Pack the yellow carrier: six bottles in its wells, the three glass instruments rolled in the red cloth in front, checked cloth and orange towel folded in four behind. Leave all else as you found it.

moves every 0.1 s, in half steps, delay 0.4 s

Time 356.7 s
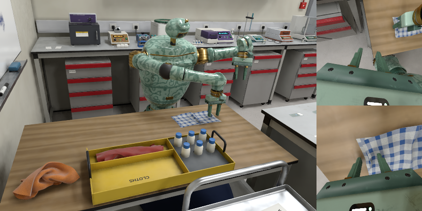C526 R592662549501600495406499467045e520601565 L634616586496594466401500510039e664589667

R500506500
R498506501
R498508501
hold
hold
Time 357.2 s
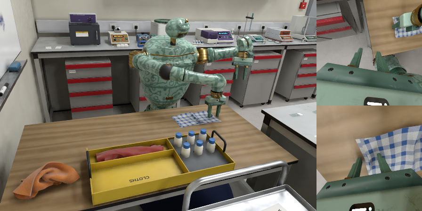C526 R592664548501600495406499467045e520602565 L634616586496594466401500510039e664589667

hold
R500506500
R500506500500500500500
hold
R500506500500500500500
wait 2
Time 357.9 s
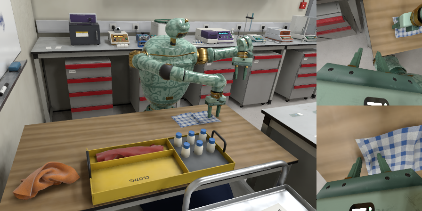C526 R592664548501600495406499467045e521602565 L634616586496594466401500510039e664589667

hold
hold
hold
R500506500500500500500
hold
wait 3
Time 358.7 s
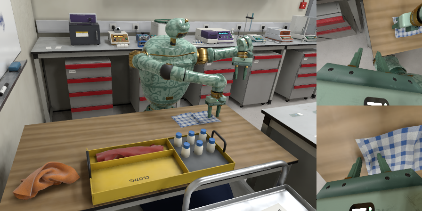C526 R592664548500600494406498467045e521602565 L634616586497594466401500510039e664589667

hold
hold
hold
R500508500500500500500
hold
R500506500
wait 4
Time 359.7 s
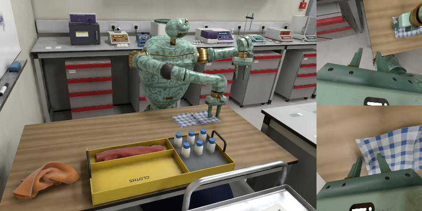C526 R592664548499600494406497467045e522602566 L634616586497594466401500510039e664589667

R498506501500500500495
R496506499
R494506500499500498494
R493506498
R493506498500500500494
R493508498
R493506498500500500494
R491506496
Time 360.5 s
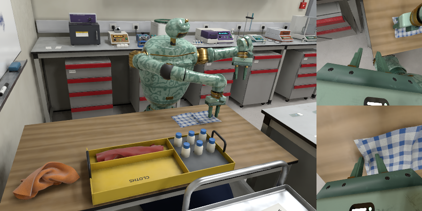C526 R592664548499600494406497467034e521602565 L634616586496594466401500510039e664589667

R493508498500500500494
R493506498
R493508498499500502495
R491506496
R491506498501500502497
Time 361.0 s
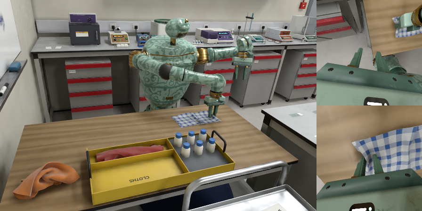C526 R590664548499600494406497467021e520602564 L634616586496594466401500510039e664589667

R491508496
R491508496500500500497
R491506498498500501500
R493506498499500502500
R496508499
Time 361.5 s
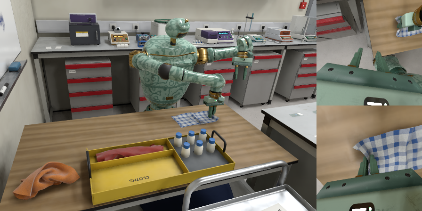C526 R589664547497600494406495467007e519601564 L634616586496594466401500510039e664589667

R496508499500500500497
R496508499500500500500
hold
R498508501501500502504
hold
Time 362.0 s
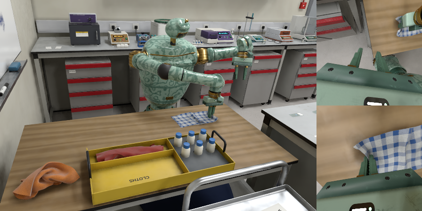C526 R588664547497600493406495467003e518601563 L634616586496594466401500510039e664589667

hold
hold
hold
R494496500499500498500
R491484498501502496500
